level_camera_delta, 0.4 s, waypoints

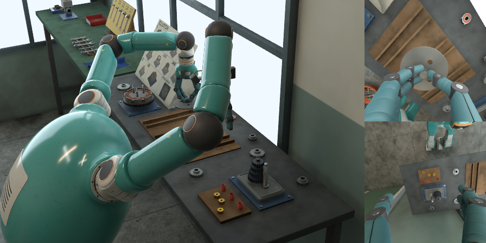R 79 709 1323, 0 100 0, -33 0 95, 126, tips 0 -75 146, 12 74 147, -12 74 147. L -13 921 1849, 1 100 0, 93 -1 -37, 5, tips 0 11 145, 12 -11 146, -12 -12 147. Base. Camera 1070, -2 49 87, 100 4 0

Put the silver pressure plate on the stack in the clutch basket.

R500500500500500500500 L402499605500515501495t500488495i500509497m500511496 B500500500
